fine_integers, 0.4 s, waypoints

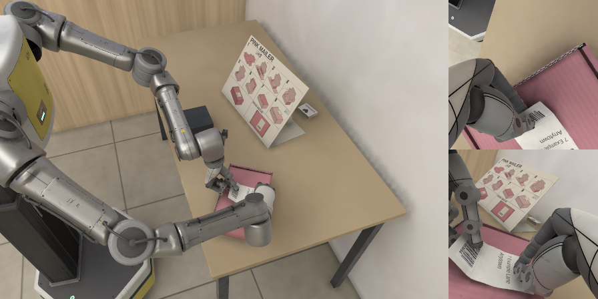R 725 -235 889, 4 48 -88, 55 72 42, 0, tips 19 49 130, 18 56 135, 7 48 71, -11 45 63. L 657 -193 899, 65 -35 -67, 64 -22 74, 0, tips 18 -45 134, 18 -57 135, 7 -49 68, -11 -47 60. Base. Camera 483 -850 1884, 14 64 -75, 98 -21 0
72469,-23473,88948,-8604,-28162,-7418,0,1874,4919,12953,1812,5644,13511,714,4750,7146,-1076,4536,6343,65720,-19261,89870,19591,13155,4838,0,1768,-4522,13393,1799,-5699,13470,708,-4850,6755,-1073,-4681,5973,0,0,0

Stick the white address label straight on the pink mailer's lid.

72447,-23397,88613,-8632,-28198,-7390,0,1670,3677,13314,1888,5888,13705,714,4750,8046,-1076,4336,7143,65806,-19224,89878,19589,13155,4841,0,1766,-5605,12982,1980,-4760,13159,704,-4840,6814,-1072,-4684,5966,-2,0,-2
